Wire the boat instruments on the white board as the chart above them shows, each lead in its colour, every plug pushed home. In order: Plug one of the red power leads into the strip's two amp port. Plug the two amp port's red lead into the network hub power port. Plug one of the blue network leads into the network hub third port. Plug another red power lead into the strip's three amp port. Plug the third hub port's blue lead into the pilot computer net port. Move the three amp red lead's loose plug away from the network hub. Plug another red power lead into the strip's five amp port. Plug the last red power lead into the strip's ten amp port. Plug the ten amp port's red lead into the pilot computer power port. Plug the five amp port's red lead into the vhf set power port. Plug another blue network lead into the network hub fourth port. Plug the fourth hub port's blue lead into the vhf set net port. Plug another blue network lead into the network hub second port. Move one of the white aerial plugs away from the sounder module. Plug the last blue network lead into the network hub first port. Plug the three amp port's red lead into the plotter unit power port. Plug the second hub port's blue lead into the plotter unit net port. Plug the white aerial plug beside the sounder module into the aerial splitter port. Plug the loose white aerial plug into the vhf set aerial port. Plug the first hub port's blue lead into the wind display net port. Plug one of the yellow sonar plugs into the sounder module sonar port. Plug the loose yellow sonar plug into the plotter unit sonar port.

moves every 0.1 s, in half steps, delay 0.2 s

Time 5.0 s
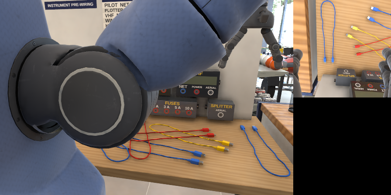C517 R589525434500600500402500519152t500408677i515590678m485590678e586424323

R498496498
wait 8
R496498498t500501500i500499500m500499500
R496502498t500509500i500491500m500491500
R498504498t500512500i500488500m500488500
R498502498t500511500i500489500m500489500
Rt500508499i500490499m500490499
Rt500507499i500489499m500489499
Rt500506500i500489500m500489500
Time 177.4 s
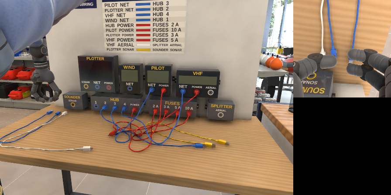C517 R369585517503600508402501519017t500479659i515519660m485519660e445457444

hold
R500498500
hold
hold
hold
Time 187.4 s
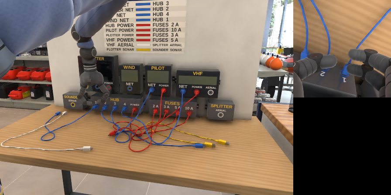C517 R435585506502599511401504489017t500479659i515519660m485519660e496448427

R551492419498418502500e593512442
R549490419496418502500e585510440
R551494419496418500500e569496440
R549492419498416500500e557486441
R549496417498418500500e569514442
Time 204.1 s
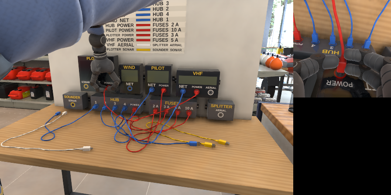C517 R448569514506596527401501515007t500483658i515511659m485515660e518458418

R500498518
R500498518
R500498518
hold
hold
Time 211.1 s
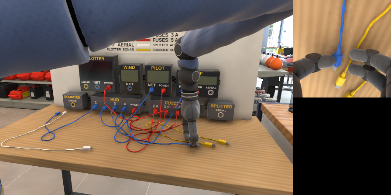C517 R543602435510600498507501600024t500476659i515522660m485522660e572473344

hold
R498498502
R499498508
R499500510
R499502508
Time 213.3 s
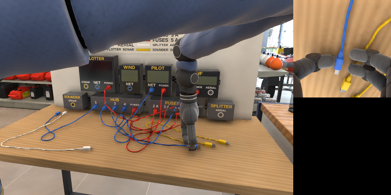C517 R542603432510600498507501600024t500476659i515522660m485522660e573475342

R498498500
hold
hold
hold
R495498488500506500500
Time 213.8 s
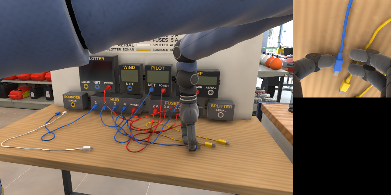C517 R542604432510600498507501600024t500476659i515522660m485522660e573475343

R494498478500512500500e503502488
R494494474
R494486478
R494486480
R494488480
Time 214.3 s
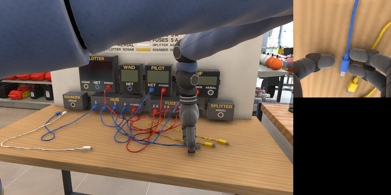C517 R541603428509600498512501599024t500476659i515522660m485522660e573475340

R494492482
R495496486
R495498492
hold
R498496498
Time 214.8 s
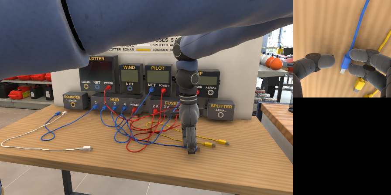C517 R540602424509600498512501599024t500476659i515522660m485522660e574476336

hold
hold
hold
R501500506
R503504512
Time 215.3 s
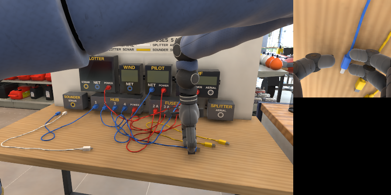C517 R540602424509600498512501599024t500476659i515522660m485522660e574476335

R503508516
R503508514
R501504508
hold
hold
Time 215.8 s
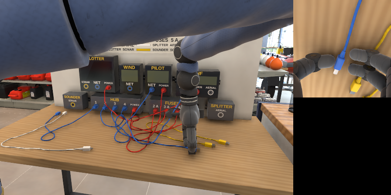C517 R541604427509600497512501599024t500476659i515522660m485522660e574476338

hold
R498498498
R498496500
R501492506
R503486512
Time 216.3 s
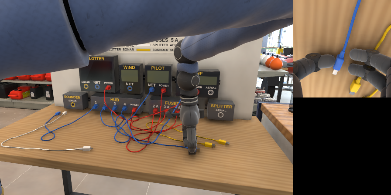C517 R541604427509600498512501599024t500476659i515522660m485522660e574476339

R505486516e495490512
R505488516
R503492514
R503494512
R501498508
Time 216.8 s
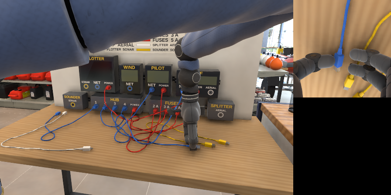C517 R543602431509600498512501599024t500476659i515522660m485522660e573474341

R501498506
hold
hold
hold
R498494504
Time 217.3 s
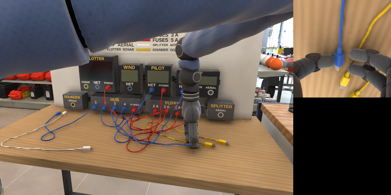C517 R544602433509600498512501599024t500476659i515522660m485522660e572474343

R499492510
R499494514
R499498512
R499498506
hold
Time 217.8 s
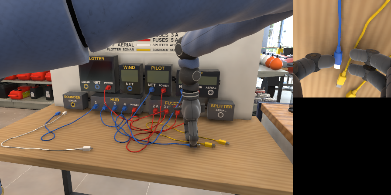C517 R544601435509600498512501599024t500476659i515522660m485522660e572473344

hold
R498494498
R498492496
R495494492
R495498486
R493504489500496500500
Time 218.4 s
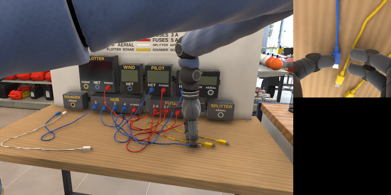C517 R544601436509600498512501599024t500476659i515522660m485522660e572473345

R489508493500494500500
R488512497500492500500
R488510499500492500500
R492504499500494500500
hold
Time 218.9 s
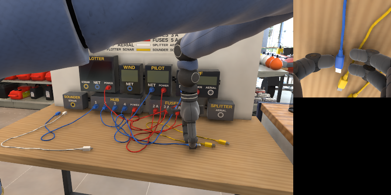C517 R542603434509600498508501600024t500476659i515522660m485522660e572474344

hold
hold
hold
R498498498504500500500t500501500i500499500m500499500
R497500494514498497500t500505500i500495500m500495500
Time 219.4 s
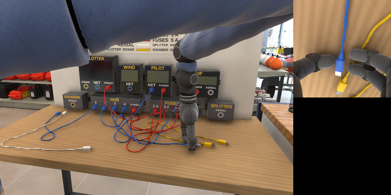C517 R542604434509600498505501600024t500476659i515522660m485522660e572475344

R497500492524498496500e524544428
R497496492520498496500t500504500i500495500m500495500e519542440
R500496496t500503500i500495500m500495500
Rt500503500i500495500m500495500
Rt500499500i500495500m500495500
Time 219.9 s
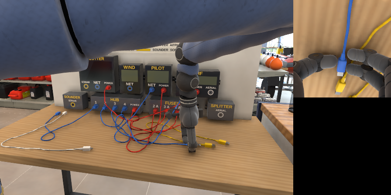C517 R542604433512599510504489599015t500481658i515518660m485518660e575481334

Ri500495500m500501500
Ri500494500
Rt500505498i500497498m500496498
Rt500515493i500491494m500487494
Rt500522486i500485489m500480489
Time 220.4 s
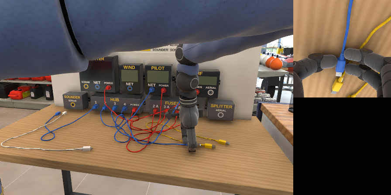C517 R542604433512599511504489599011t500480659i515512661m485516661e576481333

Rt500523484i500482488m500479488
Rt500523485
Ri500483490
hold
R498484498t500523484
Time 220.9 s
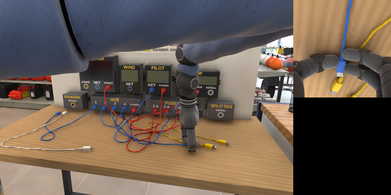C517 R542604433512599511504489599006t500483658i515510659m485514660e576481333

R498462498
R494436501500496500500
R490416503498490500500
R471408515498482500500e493466507
R444410529496476500500e483450538
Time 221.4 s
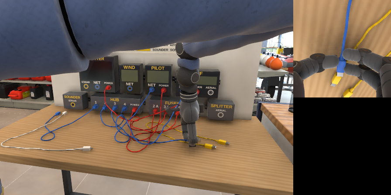C517 R542597433512599511503489599006t500483658i515510659m485514660e576479331

R418424545496472498500e476446568
R401446557496470498500e470454589
R393462560496466500500e464458596
R393470560496464500500e460460594
R393470560496462500500e456464594
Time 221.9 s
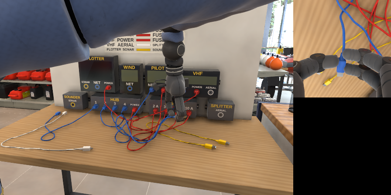C517 R526577443510599511481491598006t500483658i515510659m485514660e571467344

R391472558496460500500e450468595
R391470560496460500500e446466593
R391470562496458500500e442468591
R391470562498458500500e437472588
R391470560498458498500e433474586
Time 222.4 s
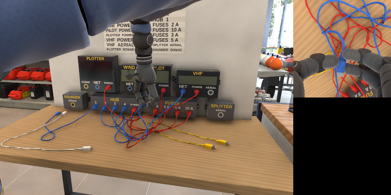C517 R498570459506599509448495585006t500483658i515510659m485514660e557455370

R393470560498458498500e427474585
R391470560498460498500e423474581
R391472560498462498500e419478579
R391474560498462498500e415482578
R389478562498464498500e412486574
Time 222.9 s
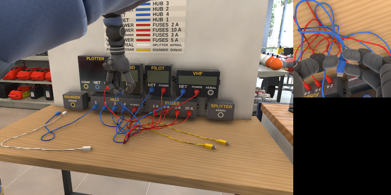C517 R469563476505600508420499559006t500483658i515510659m485514660e537446394

R389486562500466498500e406490573
R393494562500470498500e406498571
R401504565500474498500e407506566
R425518565500478498500e421518559
R456530566502484500500e442528547
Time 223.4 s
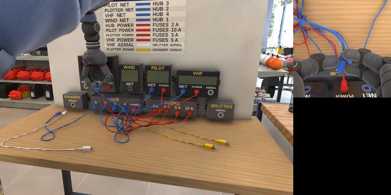C517 R440559494504600507405502531006t500483658i515510659m485514660e511441415

R485534558502490500500e463530535
R502530546e478530526
R505518530e491522515
hold
R498498500502500500500
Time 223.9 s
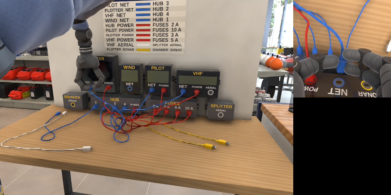C517 R430567510505600506402503518006t500483658i515510659m485514660e496446427

hold
hold
R501500506502500502500
R504502518502500504500
R506502524502500504500
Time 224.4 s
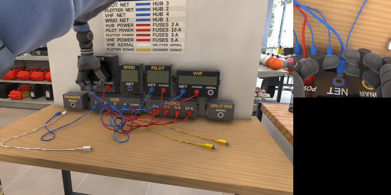C517 R430568511504600507402503518006t500483658i515510659m485514660e496447427

R504500522
R501498514500500502500
hold
hold
R498498502
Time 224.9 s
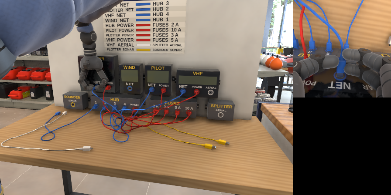C517 R432569516502600508402500517006t500483659i515509659m485514660e496450428

R499498510
R501498516
R502498518
R504498522
R504500522
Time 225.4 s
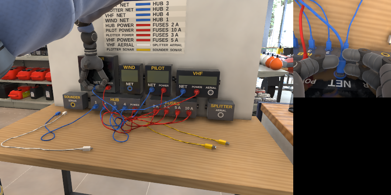C517 R432569517501600508402500517006t500483659i515509659m485514660e496450428

R504500520
hold
hold
R501500508t500521486i500485492m500481490
R498500500t500512492i500495496m500490495
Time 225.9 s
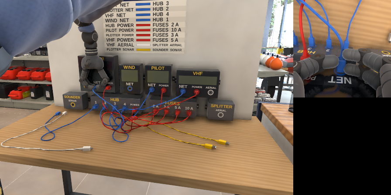C517 R432568519501600508402500517006t500483659i515509658m485514660e495451429

R498500498t500501498i500506500m500501499
R498496498t500497500i500510502m500505500
R497478494t500497501i500510503m500505501e496486496
R491460487t500497501m500504501e493476493
R469448485500498498500i500502501e482472496
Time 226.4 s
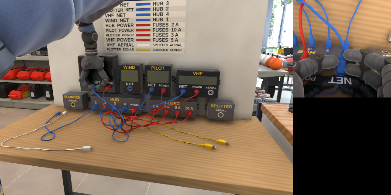C517 R432569519501600509402500517011t500481658i515513658m485516659e496451429

R443454487t500499500m500501500e464480507
R413476498500494500500t500501500m500499500e442494523
R394508505500492500500t500501500m500499500e427514537
R396544509500490498500e425534543
R406568508500490498500e435548542
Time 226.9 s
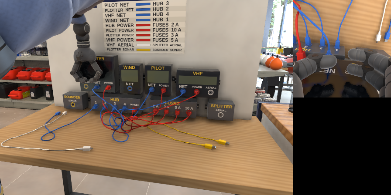C517 R421559517501600509401500515018t500479659i515519660m485520660e489444429

R420580505502490500500e443554539
R428580502502492500500e449556535
R436570500502492500500e454554530
R442560499e458544524
R454546500502496502500
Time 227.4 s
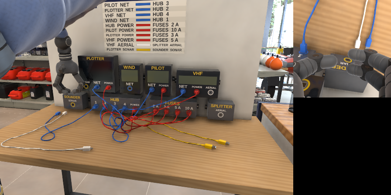C517 R398577519502600509400501507017t500480659i515519660m485519660e471455439

R464532499
R480516498
R492504497
hold
hold
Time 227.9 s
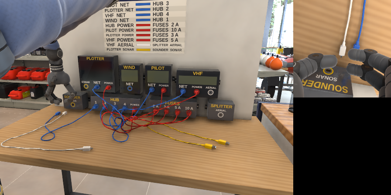C517 R387588519501600510400501503017t500480659i515519660m485519660e463462443

R500518498495506507500t500496500i500503500m500503500
R502540498491512515500
R506556497490514519500m500503500
R504554498491512517500
R500544498495506510500
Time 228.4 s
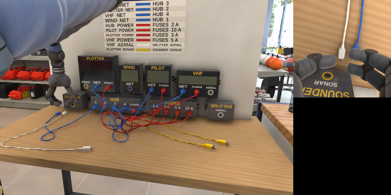C517 R387592519496600507400496508021t500477659i515521660m485521660e467467444

R498528496498502504500e504526504
R504512498e500510502
R514502497502500498500
R520498496504502496500
R520498496505504492500
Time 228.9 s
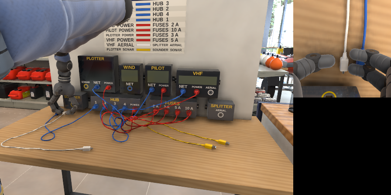C517 R388603519488599503402488514024t500476659i515522660m485522660e472477445

R518498496505504488500
R516498497505506486500
R516498495507506485500
R514498495505504488500
R506502495503504492500
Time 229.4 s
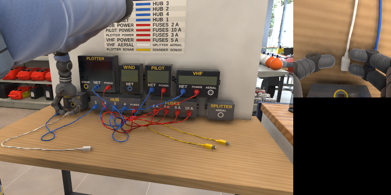C517 R394603518496600507402495517024t500476659i515522660m485523660e472474444

R498504500502502496500
R494504501
R494502499
hold
hold
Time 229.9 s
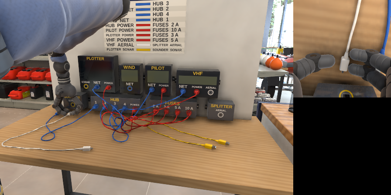C517 R396604518503600510402501519024t500476659i515522660m485523660e469473445

hold
R494500501t500506500i500495500m500496500
Rt500507500m500495500
R494500501i500494500m500495500
Rt500504500i500494500m500495500
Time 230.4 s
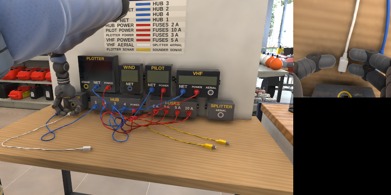C517 R395604518503600510402501519020t500478659i515520661m485521660e469474445

Ri500494500m500495500
Rt500498500i500494500m500499500
Rt500503497i500496497m500496498
Rt500514492i500489493m500488494
Rt500522486i500483489m500482490
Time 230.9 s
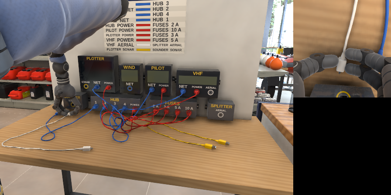C517 R395604518503600510402501519011t500481659i515513661m485516661e468474445

R498498498t500523485i500482489m500481489
Ri500482489m500480489
hold
hold
R498476498
R498452498e499472494
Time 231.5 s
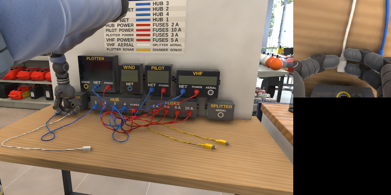C517 R395604518503600510402501519007t500484658i515511659m485515660e468474445

R500426496e501456490
R501412488e509448485
R504406459e528444477
R512412431e546442470
R520434404e561452466
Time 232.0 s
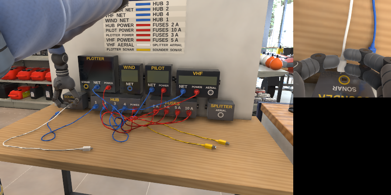C517 R395591517503599510402501519007t500484658i515511659m485515660e470465443

R526456389e567464466
R538474384e575476463
R553478391e583482459
R577480413498498500500e592486452
R597480437e596488445
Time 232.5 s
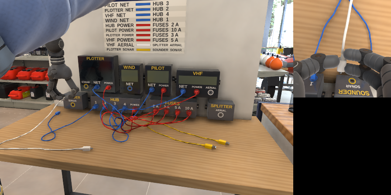C517 R401575493503599511402500519007t500484658i515511659m485515660e487451433

R613486458e599492439
R620490467
R620492473
R620496473e592504430
R618498474500500498500
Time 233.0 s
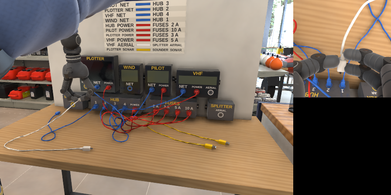C517 R428571477502599511402500518007t500484658i515511659m485515660e514448417

R618496474
R618498474500498498500e583514420
R620498473e575512419
R618498474e573514417
R618498474e569518416
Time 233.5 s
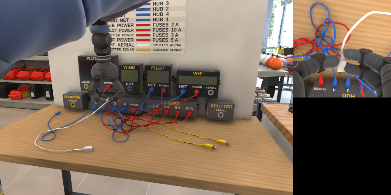C517 R460571470502599511402500517007t500484658i515511659m485515660e537449396

R620498473e565520414
R620498473e561524414
R618498474502500498500e555524415
R618498474e549524415
R618498474e543524420
